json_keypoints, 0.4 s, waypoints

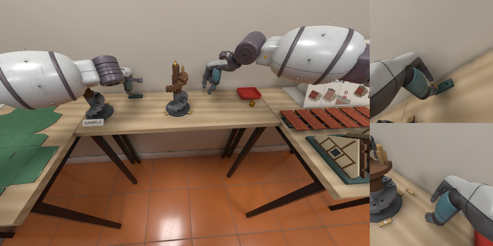R 828 -159 73, -7 25 -97, 97 26 0, 22, tips 21 28 153, 23 88 155, 9 54 93. L 873 251 50, 27 16 -95, -96 -8 -29, 8, tips 22 -38 153, 23 -78 155, 9 -54 92. Base. Camera 257 -6 433, 68 -4 -73, -6 -100 0
{"right": {"points": [835.6, -189.6, 189.1, 807.3, -164.8, 73.3, 848.1, -153.9, 73.3], "thumb": [20.9, 28.5, 152.9], "index": [22.5, 88.4, 154.8], "middle": [8.7, 53.9, 93.2]}, "left": {"points": [840.4, 231.8, 164.3, 859.6, 249.7, 46.4, 886.0, 251.9, 54.3], "thumb": [21.8, -38.3, 153.2], "index": [23.5, -78.1, 154.6], "middle": [8.9, -54.5, 92.4]}, "base": [0.0, 0.0, 0.000]}

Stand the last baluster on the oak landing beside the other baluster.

{"right": {"points": [835.2, -189.1, 189.3, 806.8, -164.3, 73.4, 847.6, -153.4, 73.5], "thumb": [21.0, 29.1, 152.9], "index": [22.3, 87.9, 154.4], "middle": [8.7, 54.5, 92.6]}, "left": {"points": [839.1, 232.2, 154.4, 858.4, 250.1, 36.6, 884.8, 252.3, 44.5], "thumb": [21.8, -39.1, 153.2], "index": [23.5, -78.3, 154.6], "middle": [8.9, -54.4, 92.5]}}
